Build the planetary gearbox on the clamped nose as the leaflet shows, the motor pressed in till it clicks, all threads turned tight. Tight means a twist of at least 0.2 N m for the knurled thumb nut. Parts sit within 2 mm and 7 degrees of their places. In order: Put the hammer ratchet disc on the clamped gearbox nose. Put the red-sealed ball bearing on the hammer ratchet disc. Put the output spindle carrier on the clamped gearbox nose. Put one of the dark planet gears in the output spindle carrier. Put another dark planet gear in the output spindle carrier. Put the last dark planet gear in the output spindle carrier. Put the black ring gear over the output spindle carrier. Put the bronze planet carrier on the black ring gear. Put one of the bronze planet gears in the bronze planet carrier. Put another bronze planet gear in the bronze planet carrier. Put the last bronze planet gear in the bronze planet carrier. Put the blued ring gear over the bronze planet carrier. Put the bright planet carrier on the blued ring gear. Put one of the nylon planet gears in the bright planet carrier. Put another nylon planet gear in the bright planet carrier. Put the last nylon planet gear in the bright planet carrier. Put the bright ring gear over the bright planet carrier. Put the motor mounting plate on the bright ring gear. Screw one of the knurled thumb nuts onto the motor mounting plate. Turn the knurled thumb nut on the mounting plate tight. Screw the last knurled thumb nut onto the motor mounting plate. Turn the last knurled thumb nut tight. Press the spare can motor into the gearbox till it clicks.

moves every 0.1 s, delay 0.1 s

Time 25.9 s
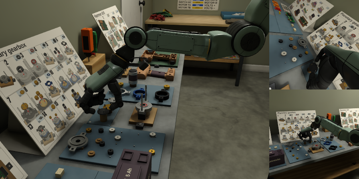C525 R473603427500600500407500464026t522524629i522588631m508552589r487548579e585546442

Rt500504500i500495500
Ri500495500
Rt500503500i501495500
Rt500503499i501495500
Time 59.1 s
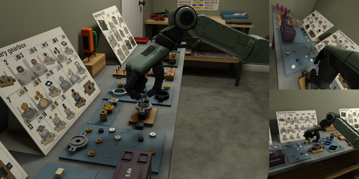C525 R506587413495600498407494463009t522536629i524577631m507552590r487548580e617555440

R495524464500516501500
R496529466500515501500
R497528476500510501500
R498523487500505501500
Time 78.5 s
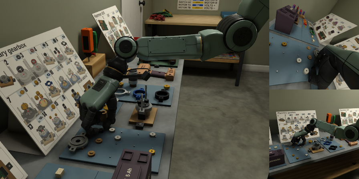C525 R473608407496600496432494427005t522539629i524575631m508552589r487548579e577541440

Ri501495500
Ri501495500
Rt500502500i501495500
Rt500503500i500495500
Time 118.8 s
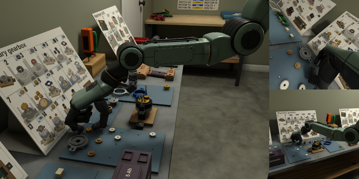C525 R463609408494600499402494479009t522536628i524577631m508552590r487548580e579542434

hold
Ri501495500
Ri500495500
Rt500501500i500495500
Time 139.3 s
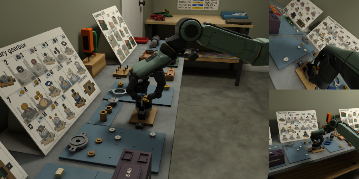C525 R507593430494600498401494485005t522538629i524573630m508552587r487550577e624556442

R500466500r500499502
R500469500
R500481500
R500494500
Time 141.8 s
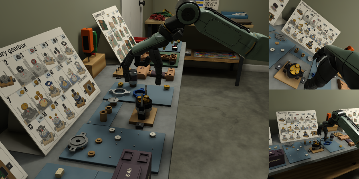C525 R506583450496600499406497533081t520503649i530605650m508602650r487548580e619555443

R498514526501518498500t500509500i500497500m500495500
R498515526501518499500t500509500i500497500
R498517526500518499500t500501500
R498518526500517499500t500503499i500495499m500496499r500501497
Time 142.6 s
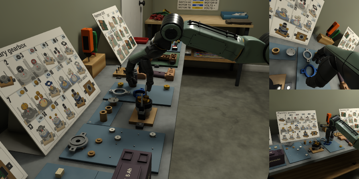C525 R505597471500600500431500573065t520513649i530597650m508597650r487548580e614555444

hold
hold
R500500500500500500500
R500501500
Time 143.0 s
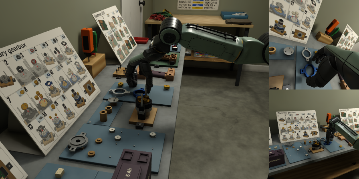C525 R505599472500600500433500574064t520515649i530598650m508598650r487548580e613554444

R500506500
R500512500
R500513500
R500510500
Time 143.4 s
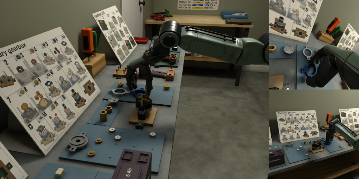C525 R505603472501600500433500574064t520515649i530598650m508598650r487548580e613554444

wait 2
R500500500
hold
Rt500502500i500498500m500499500
Rt500505500i500495500m500495500
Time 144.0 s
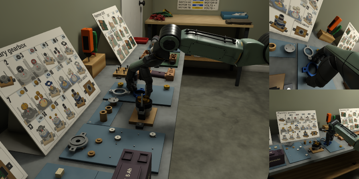C525 R505605472500600500433500574063t520515649i530597650m508598650r487548580e614555444

hold
Rt500504500i500495500m500495500
Rt500504500i500495500m500495500
Rt500499500i500495500m500495500
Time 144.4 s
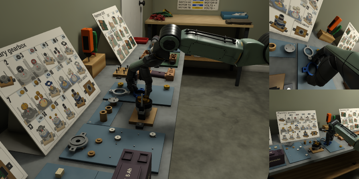C525 R505605472500600500433500574052t520520649i530591650m508591650r487548580e614555444

Ri501500500m500495500
Rt500503500i500499500m500499500
Rt500511499i500497500m500499500r500500498
Rt501517498i499493499m500496499r500500496
R500499500t501516498m500494498
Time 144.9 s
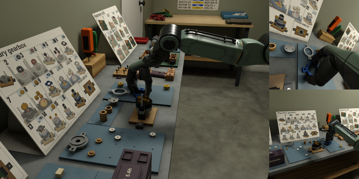C525 R505605472500600500433500574049t520521649i531589650m508589650r487548578e614555444

R500493500t501516498i499491499m500491498r500500496
R500486500r500500497
R500483500t501516497r500500497
R500485500i499491498r500501497
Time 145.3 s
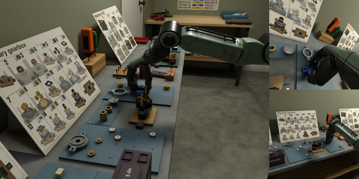C525 R505600472500600500433500574048t520521649i531589650m508588650r487548573e613554444

R500491500
Rr500501497
R500499500
Rm500493498r500501497
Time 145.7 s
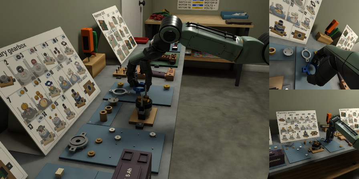C525 R505598472500600500433500574048t520521649i531588650m508588650r487550570e613554444

R500496499
R500483494
R501469487r499501499
R501463475
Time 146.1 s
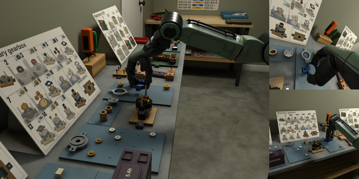C525 R505593470500600500433500574048t520521649i531588650m508588650r487551568e612554444

R502465464
R503472456499499499500
R503479451
R503485449
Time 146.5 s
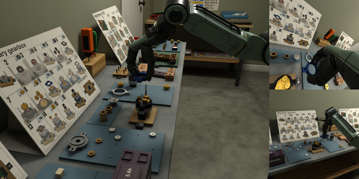C525 R506578451500600500433500574048t520521649i531588650m508588650r486551567e609554440

R502492450
R502502460
R502509472499499499500
R501507486
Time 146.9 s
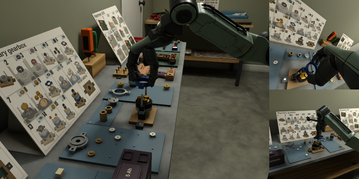C525 R507578434501600500432501574048t520521649i531588650m508588650r486551567e607553436

hold
R500500500
hold
hold
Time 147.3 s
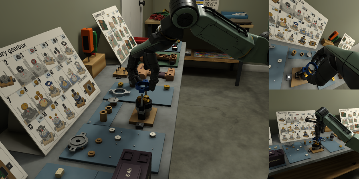C525 R507579433501600499432501573048t520521649i531588650m508588650r486551567e607553436

R500501500
R500502501
R501503501
R501504500
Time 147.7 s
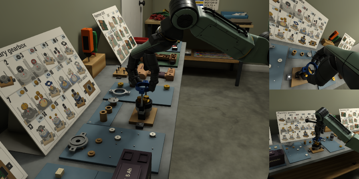C525 R507580433501600499432501573048t520521649i531588650m508588650r486551567e608553436

hold
hold
hold
R499507500
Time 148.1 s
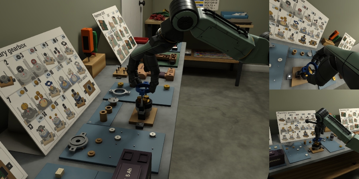C525 R507581433501600499432501573048t520521649i531588650m508588650r486551567e608553436

R499514500
R500515500
R500513500
R500510500
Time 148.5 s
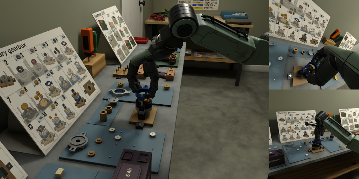C525 R507587433501600499432502574048t520521649i531588650m508588650r486551567e609554436

R499506500
hold
hold
hold
R500498500
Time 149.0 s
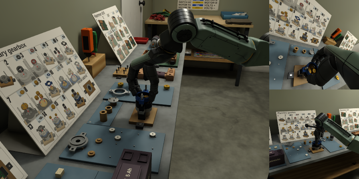C525 R507589433501600499432501574048t520521649i531588650m508588650r486551567e610554436

R500496500
R499498500
R499500500
R501500500
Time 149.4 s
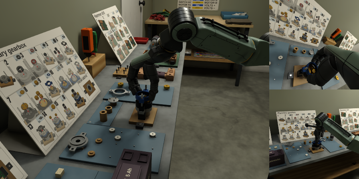C525 R507588433501600499432501574048t520521649i531588650m508588650r486551567e610554436

hold
R501499500
R501498500
R500498500
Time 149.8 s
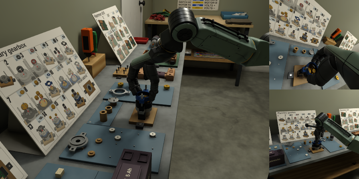C525 R507588433501600499432501573048t520521649i531588650m508588650r486551567e610554437

R499499500
R499500500
R499501500
R499502500
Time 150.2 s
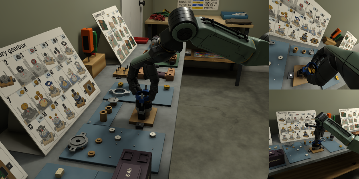C525 R507588433501600499432501573048t520521649i531588650m508588650r486551567e610554436

R500502500
hold
hold
hold
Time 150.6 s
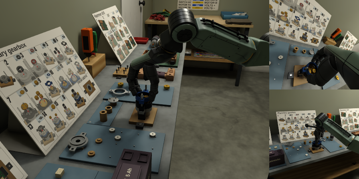C525 R507589433501600499432501574048t520521649i531588650m508588650r486551567e610554437

R499499500
R498498500
R498498499
R499499499
R500499499
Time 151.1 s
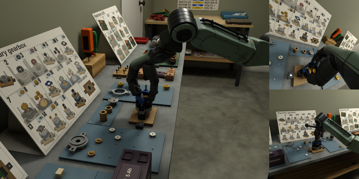C525 R507589433501600499432501574048t520521649i531588650m508588650r486551567e610554436

R501499499
R501499500
R501499501
R501499502
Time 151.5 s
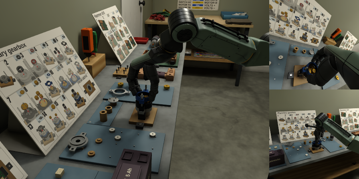C525 R507588433501600499432501573048t520521649i531588650m508588650r486551567e610554437

R499499502
R498500501
R498500500
hold
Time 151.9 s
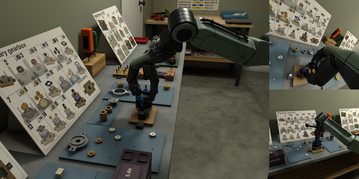C525 R507588433501600499432501573048t520521649i531588650m508588650r486551567e610554437

R498499499
R499500499
R500501499
hold
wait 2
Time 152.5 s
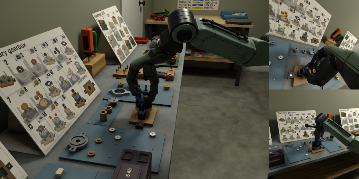C525 R507589433501600499432501574048t520521649i531588650m508588650r486551567e610554437

R500496500
R500493500
R500494500
hold
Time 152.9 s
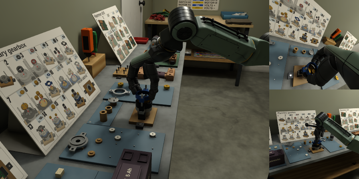C525 R507587433501600499432501573048t520521649i531588650m508588650r486551567e609554436

hold
hold
R500501500
R500503500t502517497i499493499m500492497
R500504500
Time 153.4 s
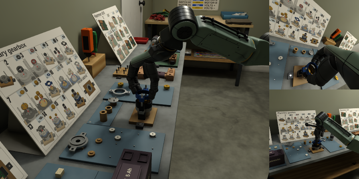C525 R507587433501600499432501573048t520521649i531588650m508588650r486551567e609554436

R500504500
hold
hold
R500500500
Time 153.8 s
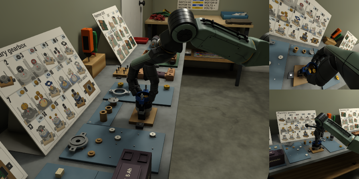C525 R507589433501600499432501573048t520521649i531588650m508588649r486551567e610554437

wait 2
R499499500
R499498500
R499498499
hold
R500499499
R501499499
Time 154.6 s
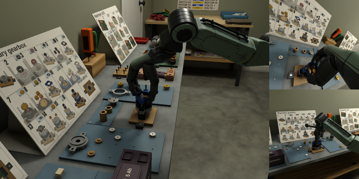C525 R507589433501600499432501573048t520521649i531588650m508588649r486551567e610554436

R501499500
hold
R500499501
hold
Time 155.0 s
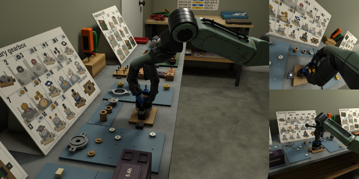C525 R507588433501600499432501573048t520521649i531588650m508588649r486551567e610554437

R499500501
hold
R499499500
R499499499
R499500499
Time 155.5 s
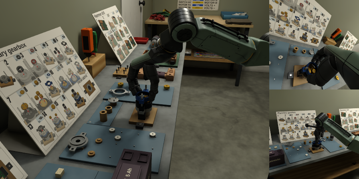C525 R507588433501600499432501573048t520521649i531588650m508588649r486551567e610554437

R500501500
R500501500
hold
hold
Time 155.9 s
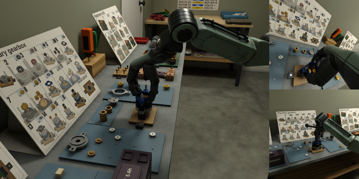C525 R507589433501600499432501573048t520521649i531588650m508588649r486551567e610554437

R499499500
R498498500
R499498499
R500499498
hold
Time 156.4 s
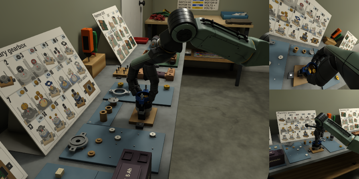C525 R507589433501600499432501573048t520521649i531588650m508588649r486551567e610554436

R501499499
R502499500
R501499501
hold
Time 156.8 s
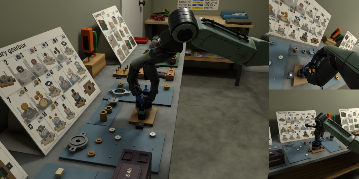C525 R507588433501600499432501573048t520521649i531588650m508588649r486551567e610554437

R499500502
Rt500517498i499492499m500493499
R498499500
R498499499
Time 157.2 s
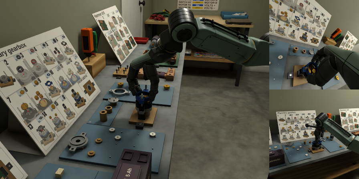C525 R507589433501600499432502573048t520521649i531588650m508588649r486551567e610554437

hold
R499500499
R500501499
hold
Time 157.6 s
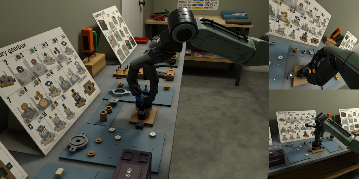C525 R507589433501600499432501574048t520521649i531588650m508588650r486551567e610554436

R500500500
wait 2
R500496500
R500493500
hold
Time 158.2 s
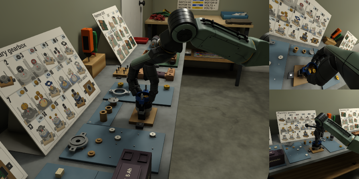C525 R507588433501600499432501574048t520521649i531588650m508588650r486551567e610554436

R500498500
hold
hold
R500501500
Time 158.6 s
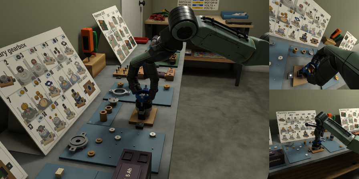C525 R507587433501600499432501573048t520521649i531588650m508588650r486551567e610554436

R499502501
R499503501
R500504500
hold
